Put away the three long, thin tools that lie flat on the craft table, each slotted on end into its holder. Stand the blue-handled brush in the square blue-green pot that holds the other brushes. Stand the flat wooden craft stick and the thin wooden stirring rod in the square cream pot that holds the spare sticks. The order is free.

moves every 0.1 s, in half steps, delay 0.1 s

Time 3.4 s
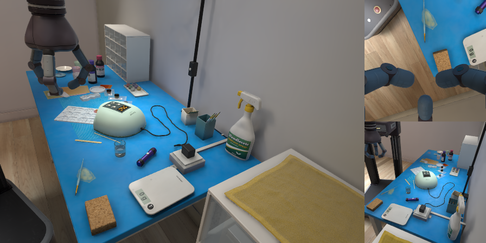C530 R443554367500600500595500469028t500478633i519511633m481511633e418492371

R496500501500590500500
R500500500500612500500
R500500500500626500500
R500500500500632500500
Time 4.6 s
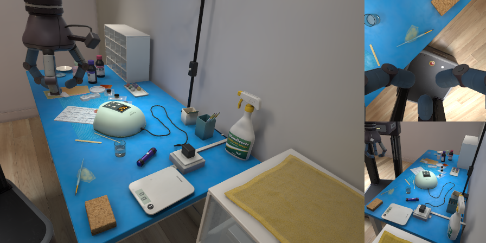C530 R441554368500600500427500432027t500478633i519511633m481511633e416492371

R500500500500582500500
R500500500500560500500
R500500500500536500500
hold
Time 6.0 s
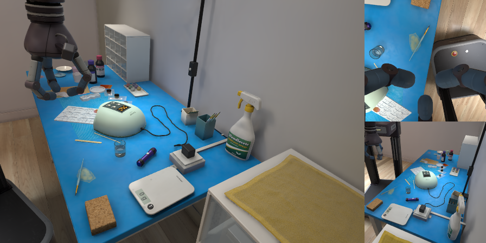C530 R441558368500600500403500477027t500478633i519511633m481511633e416495371

R500568500e500558500
R500572500e500558500
R500572500e500558500
R500570500e500558500
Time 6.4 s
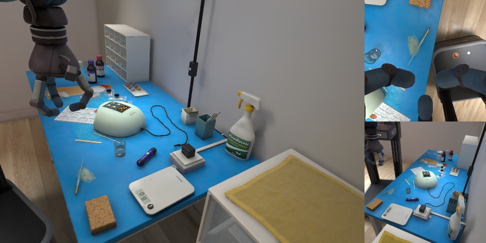C530 R441568368500600500403500477027t500478633i519511633m481511633e416505371

R500572500e500558500
R499572498e500558500
R499572498e499558498
R500572500e500558500
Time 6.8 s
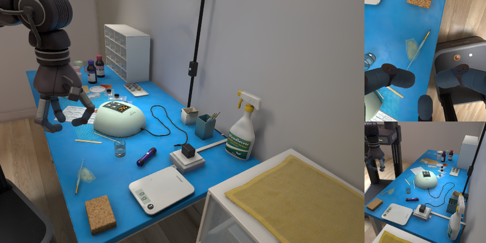C530 R441578368500600500403500477027t500478633i519511633m481511633e416515371

R500572500e500558500
R500572500e500558500
R500570500e500558500
R500570500e500558500
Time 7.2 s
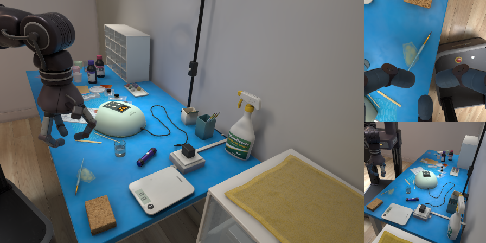C530 R441588368500600500403500477027t500478633i519511633m481511633e416525371

R500572500e500558500
R500570500e500558500
R500570500e500558500
R500570500e500558500
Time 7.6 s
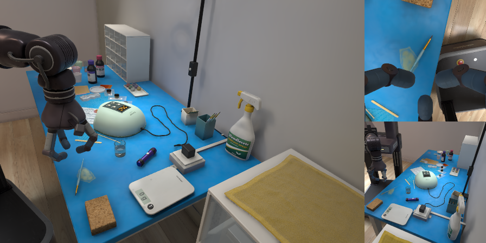C530 R441598368500600500403500477027t500478633i519511633m481511633e416535371

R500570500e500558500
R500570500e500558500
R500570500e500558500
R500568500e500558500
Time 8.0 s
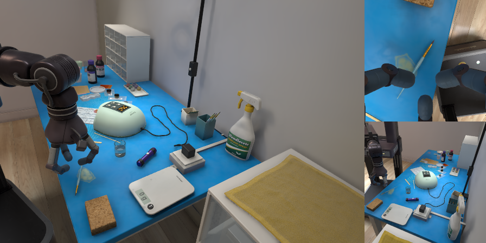C530 R441608368500600500403500477027t500478633i519511633m481511633e416545371

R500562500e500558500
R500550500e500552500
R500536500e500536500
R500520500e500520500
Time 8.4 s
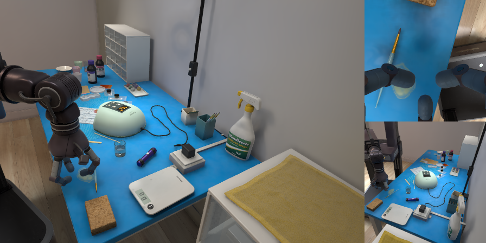C530 R441617368500600500403500477027t500478633i519511633m481511633e416555371

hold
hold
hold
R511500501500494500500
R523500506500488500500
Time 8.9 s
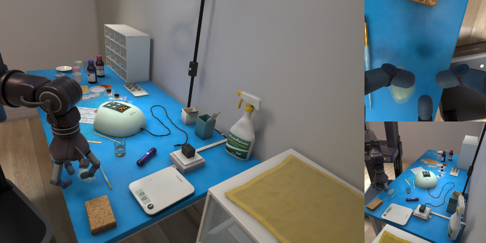C530 R441619368500600500403500477027t500478633i519511633m481511633e416557371

R540500509500478500500
R552500514500472500500
R561500516500466500500
R563500517500466500500
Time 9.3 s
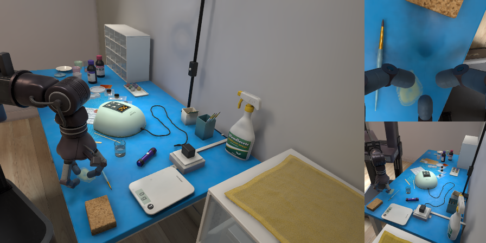C530 R445619369500600500405500469027t500478633i519511633m481511633e422557372

R558500515500468500500
R549500513500472500500
R538500510500478500500
R527500507502486499500
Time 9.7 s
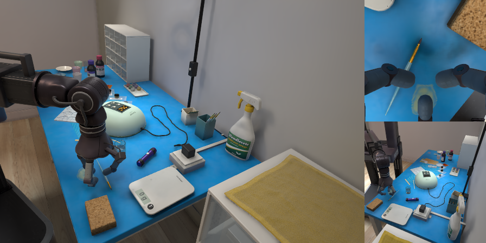C530 R456619372500600500413499450027t500478633i519511633m481511633e432557374

R516500504502492499500
hold
hold
hold
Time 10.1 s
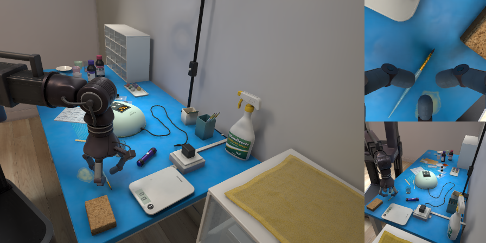C530 R460619372500600500417500444027t500478633i519511633m481511633e435557374

hold
R500510500e498510501
R500526500e498526501
R500542500e498542501
R500548500e498548501
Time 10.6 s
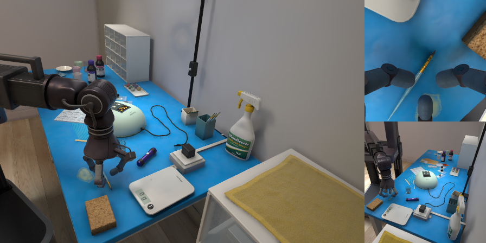C530 R460621373500600500417500444027t500478633i519511633m481511633e435558374

R500540500e498540501
hold
hold
hold
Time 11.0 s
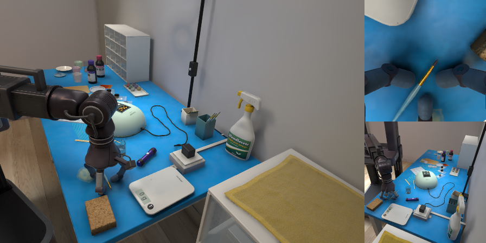C530 R460627373500600500417500444027t500479633i519511633m481511633e435565374

Ri499500500m501499500
Rt500504500i496498500m505498500
hold
Rt500504500i496497500m505497500
Rt500504500i496497500m504497500
Rt500504500i496497500m504497500
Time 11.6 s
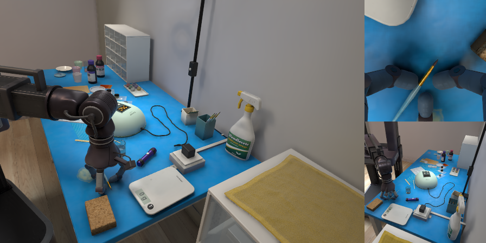C530 R460627373500600500417500444018t500482633i515509633m486509633e435565374

Rt500504500i496498500m504497500
Rt500504500i495498500m505497500
Rt500504500i495498500m505498500
Rt500499500i496497500m500500499
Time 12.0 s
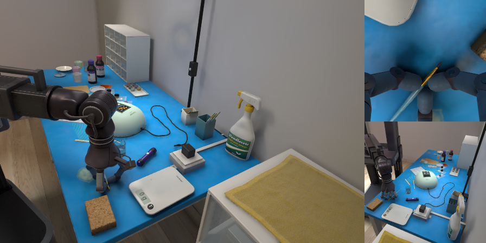C530 R460627373500600500417500444008t500487633i510506633m490506633e435565374

Ri496497500
Rt500501499m501499499
Rt500504498i498498497m504497498
Rt500505497i497498496m506496497
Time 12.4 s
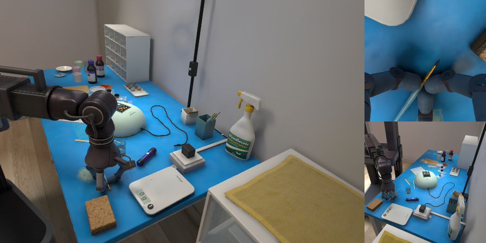C530 R460627372500600500417500444005t500486633i506504633m491506632e435565374

R500500500t500504498i498498497m505497497
Rm503498498
Rt500503499i498498499
hold
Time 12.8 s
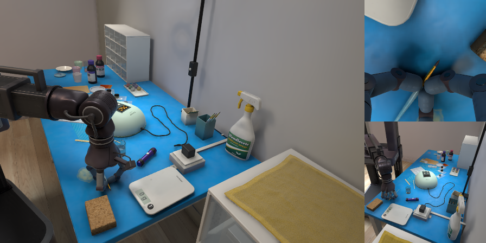C530 R460627373500600500417500444003t500488632i506504632m493505632e435565374

hold
R500498500i498498498m503497498
R500490500e499490502
R500474500e499474502
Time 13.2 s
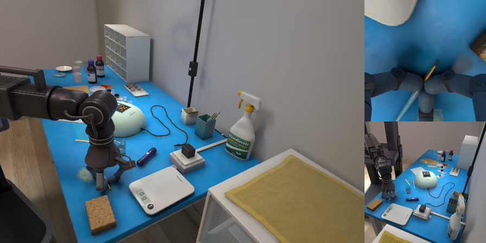C530 R460627372500600500417500444003t500488633i506504632m493506632e435565374

R500454500e499458502
R500436500e498448501
R500428500e498442501
R500428500e498442501
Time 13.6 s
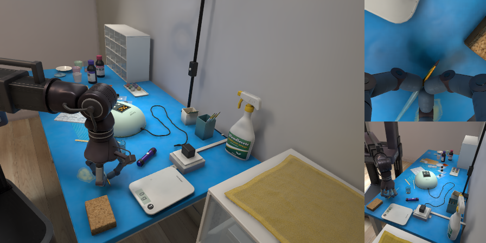C530 R460621373500600500417500444003t500488633i506504632m493506632e435560374

R500430500e498442501
R500430500e498442501
R500434500e498442501
R500444500e498444501
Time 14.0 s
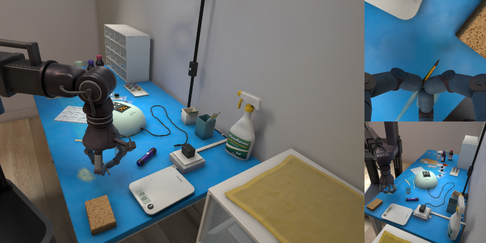C530 R460611373500600500417500444003t500488633i506504632m493506632e435550374

R500462500e498462501
hold
hold
hold
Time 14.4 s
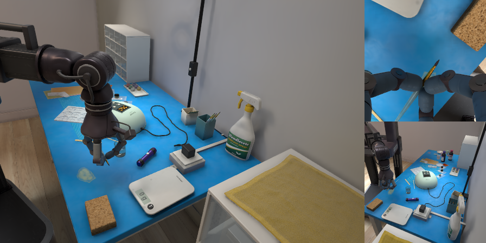C530 R460604373500600500417500444003t500488633i506504632m493506632e435542374

R509500510501494496500
R521500521504488491500
R536500538504478486500
R547498549507472481500
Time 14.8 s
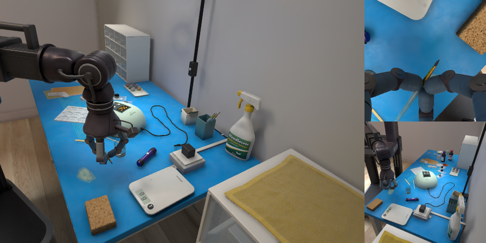C530 R462604375503600501419503441003t500488633i506504632m493506632e435542375

R556496559509468479500
R562492565509464474500
R565490569507462473500
R568488570506462471500
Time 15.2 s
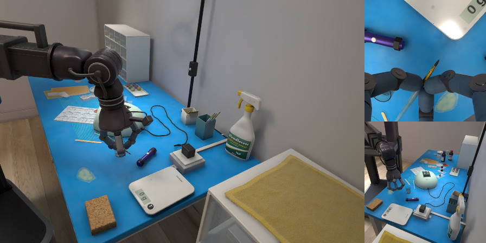C530 R472603385514599507433515427003t500488633i506504632m493506632e438542380

R568486572504462472500
R568484570504462472500
R566482571502462470500
R566478571501464468500
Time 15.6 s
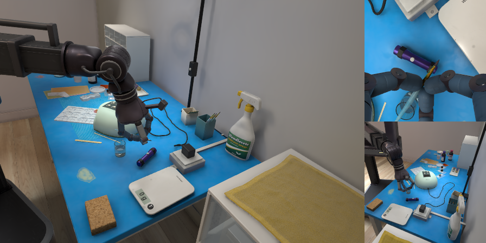C530 R484601397528595514454526415003t500488633i506504632m493506632e441542386

R566476571499464469500
R566474571499464469500
R568474570497466468500
R568472570496466466500
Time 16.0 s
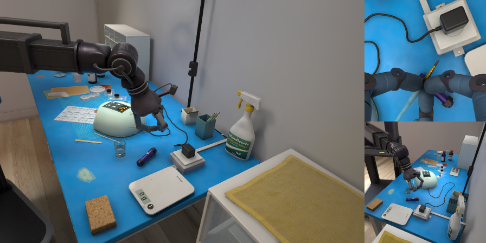C530 R495597409540589521478532408003t500488633i506504632m493506632e445542393

R568470570496468466500
R566468571494468464500
R566466571494468464500
R566464571491468463500
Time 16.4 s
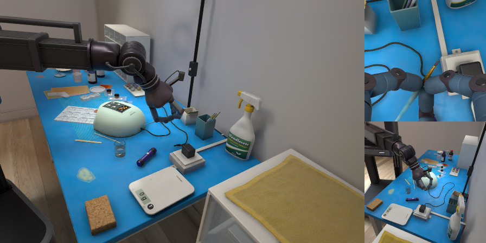C530 R507592421553581527502531405003t500488633i506504632m493506632e449542399

R566462571491470463500
R568460570490472463500
R568458570489474462500
R568458572487474462500
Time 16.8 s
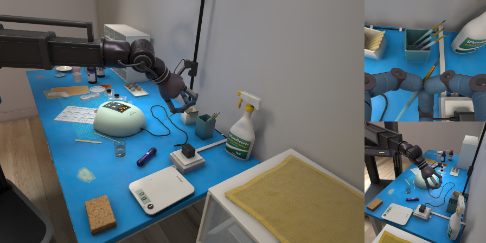C530 R519586433563570533525522406003t500488633i506504632m493506632e454542407

R568456570487474462500
R566456571487476462500
R565454569487478462500
R562456565485480463500
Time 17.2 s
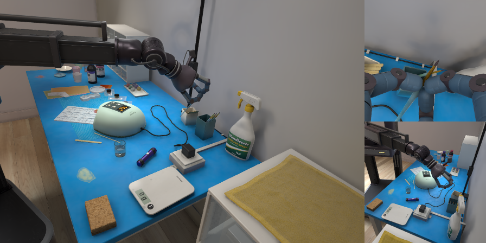C530 R529579443571560538540510409003t500488633i506504632m493506632e461542415

R554460559486484466500
R547464549488486472500
R535472536491490477500
R524480526494492485500
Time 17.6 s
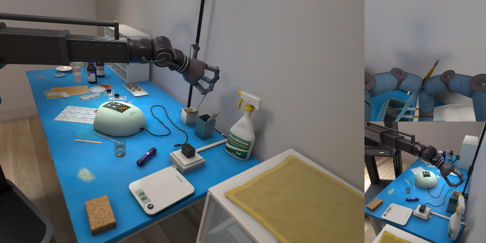C530 R540572454578547541550492414003t500488633i506504632m493506632e467542422

R513488515497496490500
hold
hold
hold
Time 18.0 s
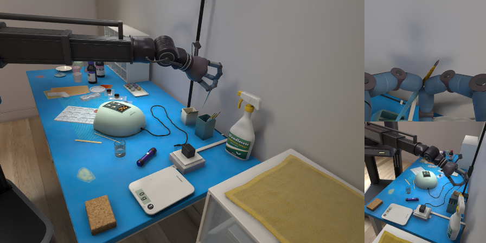C530 R542569457579544542552488415003t500488633i506504632m493506632e469542424

hold
R500504500
R500518500e500518500
R500534500e500534500
R500544500e500542500
R500540500e500540500
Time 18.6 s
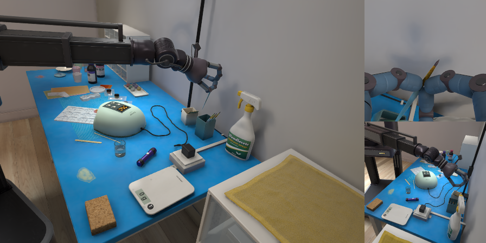C530 R542572457579544542552488415003t500488633i506504632m493506632e469545424

R500526500
hold
hold
hold
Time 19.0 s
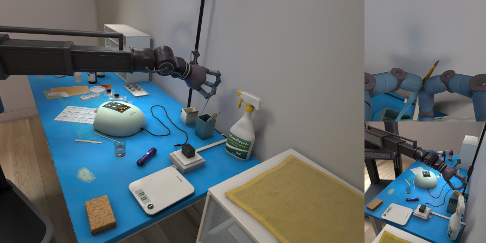C530 R542577457579544542552488415003t500488633i506504632m493506632e469550424

R503500497500500500500
R505500496
R505500496
hold
hold
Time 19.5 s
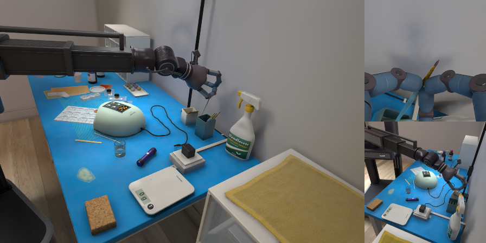C530 R543577457579544542552488415003t500488633i506504632m493506632e470550424

hold
R500504500
R500516500e500516500
R500534500e500534500
R500552500e501548502
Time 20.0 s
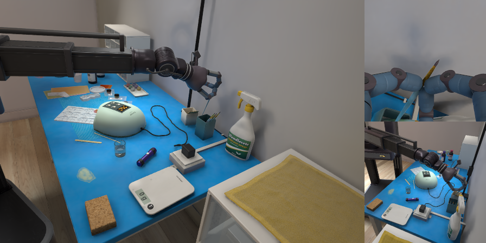C530 R543578457579544542552488415003t500488633i506504632m493506632e470551424

R500566500e502556501
R500570500e503558503
R500570500e502558501
R500564500e501558502
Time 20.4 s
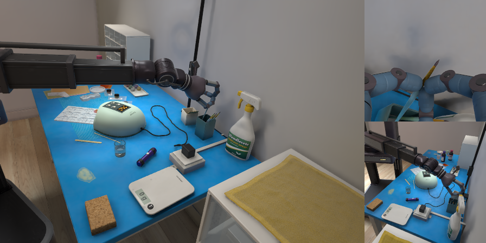C530 R543588457579545542552488415003t500488633i506504632m493506632e470559424

R500552500e498558499
R500534500e496542499
hold
hold
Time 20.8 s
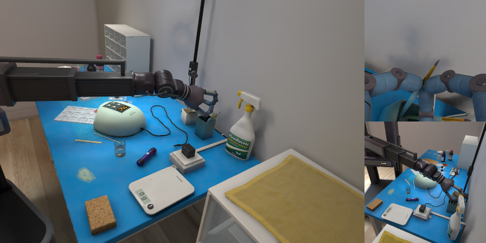C530 R543596457579544542552488415003t500488633i506504632m493506632e470569424

R499500498
hold
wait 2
Ri499499498m502497498
Rt500501499i501500499m499499499
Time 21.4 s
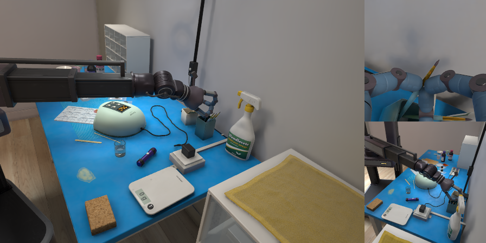C530 R543597457579544542552488415003t500488633i506504632m493506632e470570424

Rt500498500i505502500m496501500
Rt500496500i507503501m494502500
Ri507503501m494502500
hold
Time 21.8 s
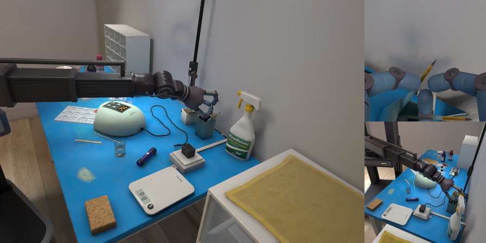C530 R543597457579544542552488415010t500486633i510506632m490506632e470570424

Ri502501500
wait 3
R500498500
R500490500e500490500
R500474500e500474500
